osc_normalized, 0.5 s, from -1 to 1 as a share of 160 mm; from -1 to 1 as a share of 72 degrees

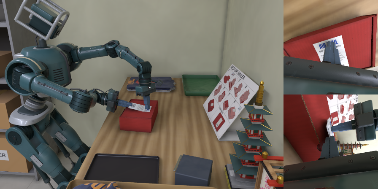R 491 -5 90, 98 -1 -17, 17 0 98, 0. L 587 -10 88, 9 -7 -99, -51 -86 2, 0. Base. Camera 785 -1233 617, -17 92 -35, 98 18 -1

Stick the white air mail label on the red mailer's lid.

[0.006, 0.003, 0.020, 0.000, 0.000, 0.000, 0.75, 0.003, -0.002, -0.008, 0.000, 0.000, 0.000, 1.00, 0.000, 0.000, 0.000]
